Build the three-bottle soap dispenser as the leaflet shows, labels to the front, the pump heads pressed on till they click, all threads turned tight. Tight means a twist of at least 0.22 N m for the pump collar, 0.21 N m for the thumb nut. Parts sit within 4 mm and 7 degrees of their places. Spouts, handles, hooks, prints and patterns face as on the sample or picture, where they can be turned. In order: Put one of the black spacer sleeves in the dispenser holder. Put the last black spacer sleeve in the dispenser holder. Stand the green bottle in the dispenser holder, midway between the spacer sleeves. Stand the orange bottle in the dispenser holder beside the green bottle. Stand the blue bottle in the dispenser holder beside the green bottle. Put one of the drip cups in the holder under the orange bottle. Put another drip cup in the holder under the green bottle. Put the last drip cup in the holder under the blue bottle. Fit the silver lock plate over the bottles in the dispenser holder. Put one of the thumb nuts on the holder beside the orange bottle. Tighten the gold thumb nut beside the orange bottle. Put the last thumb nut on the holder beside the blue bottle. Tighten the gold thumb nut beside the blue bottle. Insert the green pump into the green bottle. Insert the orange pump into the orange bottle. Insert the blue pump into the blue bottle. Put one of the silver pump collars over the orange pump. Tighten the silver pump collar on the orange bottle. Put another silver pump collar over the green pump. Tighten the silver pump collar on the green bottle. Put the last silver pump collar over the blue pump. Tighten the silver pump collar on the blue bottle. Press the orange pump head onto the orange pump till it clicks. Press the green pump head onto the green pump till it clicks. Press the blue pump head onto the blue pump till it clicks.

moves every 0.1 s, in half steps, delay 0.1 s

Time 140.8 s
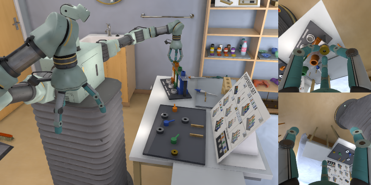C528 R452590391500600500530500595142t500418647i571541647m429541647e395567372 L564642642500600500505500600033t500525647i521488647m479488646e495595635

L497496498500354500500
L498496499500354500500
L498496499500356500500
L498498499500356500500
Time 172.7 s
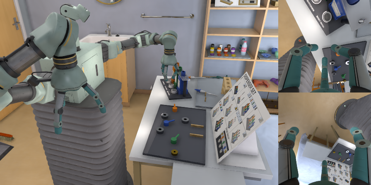C528 R452590391500600500530500595142t500418647i571541647m429541647e395567372 L542644562500600500599500511041t500529646i525486646m475486646e510600622

L474522361500458500500
L475522359500458500500
L478522359498458499500
L480522360498458499500
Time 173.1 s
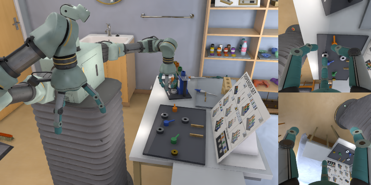C528 R452590391500600500530500595142t500418647i571541647m429541647e395567372 L538648538500600501594500534041t500529646i525486646m475486646e523605604

L484524361498460499500
L487524360499460502500e544522367
L490524360499460502500e535516365
L490522360498460499500e527504362
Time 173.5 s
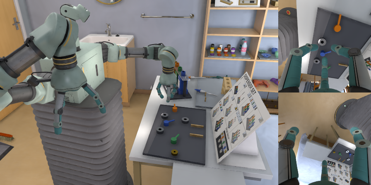C528 R452590390500600500530500595142t500418647i571541647m429541647e395567372 L536652514499600501583500555041t500529646i525486646m475486646e531610581

L493522359498460499500e519504361
L494522360498460499500e510502362
L499522361498460499500e502498364
L499522361498462499500
